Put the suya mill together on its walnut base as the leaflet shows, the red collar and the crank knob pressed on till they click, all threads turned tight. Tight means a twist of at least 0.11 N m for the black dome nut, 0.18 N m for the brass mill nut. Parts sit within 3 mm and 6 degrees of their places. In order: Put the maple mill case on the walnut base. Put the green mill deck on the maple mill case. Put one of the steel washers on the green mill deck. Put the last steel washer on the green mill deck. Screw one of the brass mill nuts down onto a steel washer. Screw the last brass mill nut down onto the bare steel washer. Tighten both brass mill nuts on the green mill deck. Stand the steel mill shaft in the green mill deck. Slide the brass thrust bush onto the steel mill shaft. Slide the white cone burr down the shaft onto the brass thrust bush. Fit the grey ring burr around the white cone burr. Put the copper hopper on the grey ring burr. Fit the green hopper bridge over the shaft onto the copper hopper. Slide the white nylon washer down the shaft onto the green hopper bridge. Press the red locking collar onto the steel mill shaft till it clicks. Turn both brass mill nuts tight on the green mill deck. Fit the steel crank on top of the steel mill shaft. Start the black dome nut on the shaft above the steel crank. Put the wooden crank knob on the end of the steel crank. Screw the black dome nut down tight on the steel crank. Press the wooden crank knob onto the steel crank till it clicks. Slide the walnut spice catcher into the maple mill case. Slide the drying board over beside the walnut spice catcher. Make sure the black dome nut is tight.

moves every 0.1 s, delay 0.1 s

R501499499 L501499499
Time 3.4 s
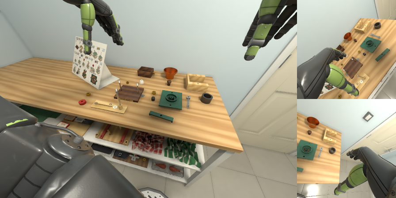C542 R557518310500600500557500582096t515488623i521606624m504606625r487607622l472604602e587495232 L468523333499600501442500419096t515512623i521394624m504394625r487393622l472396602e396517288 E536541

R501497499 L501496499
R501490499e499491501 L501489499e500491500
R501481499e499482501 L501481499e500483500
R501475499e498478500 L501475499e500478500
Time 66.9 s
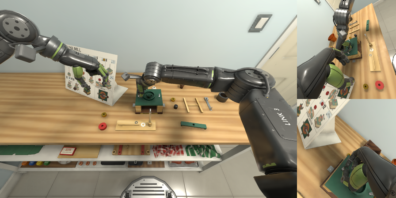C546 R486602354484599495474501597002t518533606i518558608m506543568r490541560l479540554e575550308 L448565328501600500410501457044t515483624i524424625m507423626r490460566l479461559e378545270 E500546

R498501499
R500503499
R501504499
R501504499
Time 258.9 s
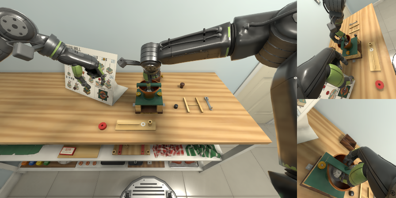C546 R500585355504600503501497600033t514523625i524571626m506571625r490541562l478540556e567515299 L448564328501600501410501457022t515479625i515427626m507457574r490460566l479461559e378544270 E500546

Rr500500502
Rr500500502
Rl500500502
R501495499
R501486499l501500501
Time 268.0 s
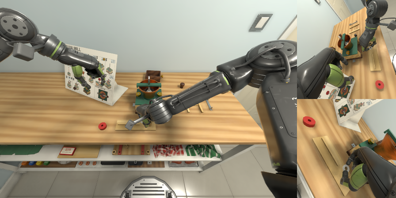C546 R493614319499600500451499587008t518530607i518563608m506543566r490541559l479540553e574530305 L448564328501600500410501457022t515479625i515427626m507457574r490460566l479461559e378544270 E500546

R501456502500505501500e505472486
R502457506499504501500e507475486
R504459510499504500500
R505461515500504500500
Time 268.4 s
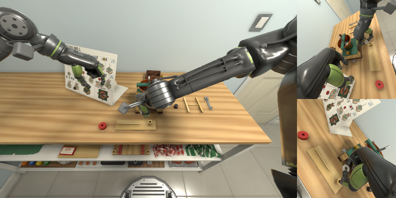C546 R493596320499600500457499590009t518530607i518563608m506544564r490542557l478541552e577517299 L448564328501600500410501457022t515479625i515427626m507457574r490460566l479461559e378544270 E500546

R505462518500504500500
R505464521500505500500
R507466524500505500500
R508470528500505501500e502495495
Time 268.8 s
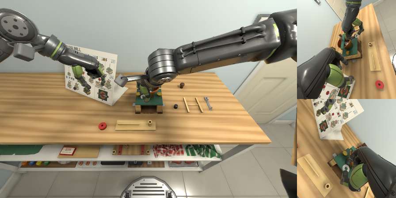C546 R495580328499600500463500593009t518530607i518563608m506544564r490542557l478541552e579512294 L448564328501600500410501457022t515479625i515427626m507457574r490460566l479461559e378544270 E500546

R509475531500505501500e499497498
R509484534500504500500e497503503
R509492536501504500500e495507507
R508499532501503500500e495509508
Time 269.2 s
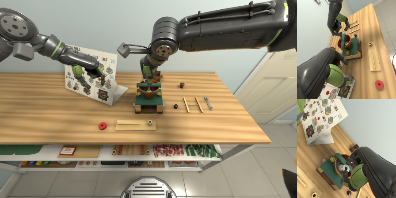C546 R498569342498600499470500595009t518530607i518563608m506544564r490542557l478541552e580511294 L448564328501600501410501457022t515479625i515427626m507457574r490460566l479461559e378544270 E500546

R507502526501503500500e495508507
R505508516e497508506
R503511507e499507505
R502507501500500501500e499503502
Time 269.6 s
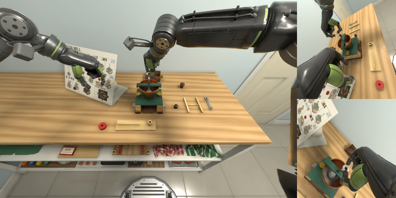C546 R501570354498600500474500596009t518530607i518563608m506544564r490542557l478541552e578514296 L448564328501600500410501457022t515479625i515427626m507457574r490460566l479461559e378544270 E500546

Re499502501
hold
hold
hold
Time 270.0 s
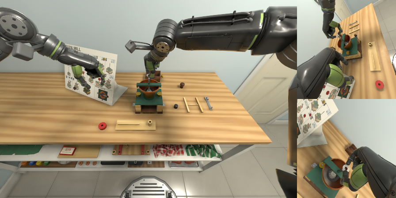C546 R501572355498600500474500596009t518530607i518563608m506544564r490542557l478541552e578515297 L448564328501600501410501457022t515479625i515427626m507457574r490460566l479461559e378544270 E500546

R501500500
R501501500501500499500
R501502499
R500503499
R501505499
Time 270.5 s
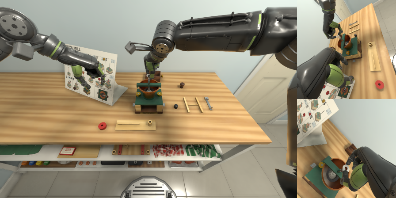C546 R501573355499600500474499596009t518530607i518563608m506544564r490542557l478541552e578515297 L448564328501600501410501457022t515479625i515427626m507457574r490460566l479461559e378544270 E500546

R501505499
R501504498
R501504498
R502505499
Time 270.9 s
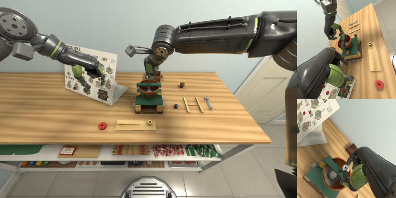C546 R501576355499600500474499596009t518530607i518563608m506544564r490542557l478541552e577516298 L448564328501600500410501457022t515479625i515427626m507457574r490460566l479461559e378544270 E500546

R502505499
R501505499
R501504499
hold
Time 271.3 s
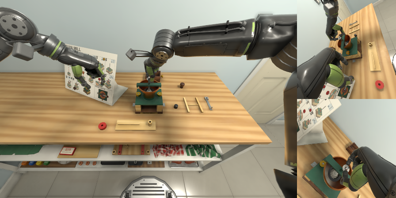C546 R501578355499600500474499596009t518530607i518563608m506544564r490542557l478541552e578517298 L448564328501600501410501457022t515479625i515427626m507457574r490460566l479461559e378544270 E500546

hold
R501499499
hold
R501500499500500502500
R501502499498500507500
R502504499497500512500
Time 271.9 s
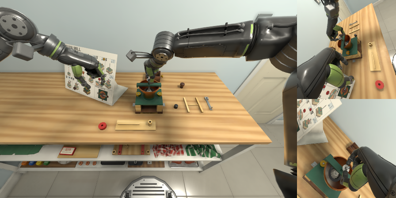C546 R501579355497600500474499596009t518530607i518563608m506544564r490542557l478541552e578518298 L448564328501600501410501457022t515479625i515427626m507457574r490460566l479461559e378544270 E500546

R503506499497500513500
R503508499497500511500
R502510498498500507500t500504499i500495498r500501500e509508500
R501511499499500505500
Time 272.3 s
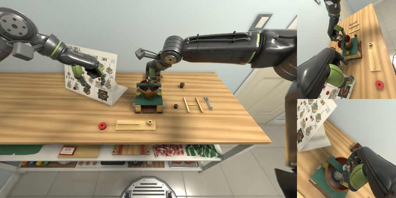C546 R501581355480598496474499597008t518531606i518562608m506544564r490542557l478541552e585524299 L448564328501600501410501457022t515479625i515427626m507457574r490460566l479461559e378544270 E500546

R500508499i501495498
R501507498
hold
hold
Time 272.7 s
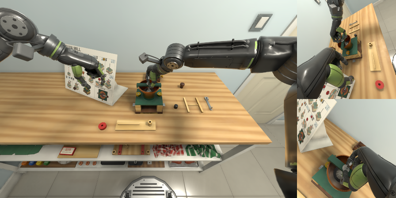C546 R500586355476597495474499597008t518530607i518562608m506544564r490542557l478541552e587526299 L448564328501600500410501457022t515479625i515427626m507457574r490460566l479461559e378544270 E500546

hold
R501501499t500503498i500496498
Rt500501499i500499499
Rt500499500i500501500
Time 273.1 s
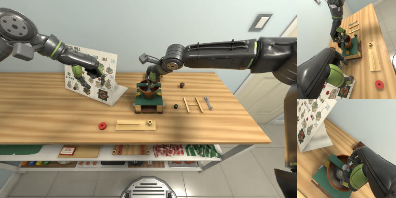C546 R500586355476597495474499597008t518530607i518562608m506544564r490542557l478541552e587526299 L448564328501600501410501457022t515479625i515427626m507457574r490460566l479461559e378544270 E500546

Rt500496501i500503500
Rt499494500i499505500
Rt499490502i499508500m500499504r500498503l500499502
Rt498492501i499505500m500500506r500498504l501497503
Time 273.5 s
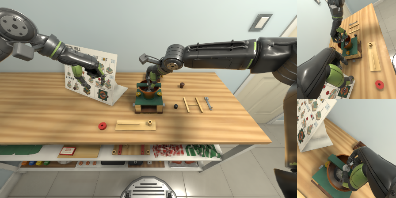C546 R500586355476597494474499597014t518526606i517567608m506544564r490542558l478541552e587526299 L448564328501600500410501457022t515479625i515427626m507457574r490460566l479461559e378544270 E500546

Rt499498500m500500506r500497504l501498504
Rt500502499m500500506r500498503l501498503
Rr500500502l500500502
Rr500500502l500500502
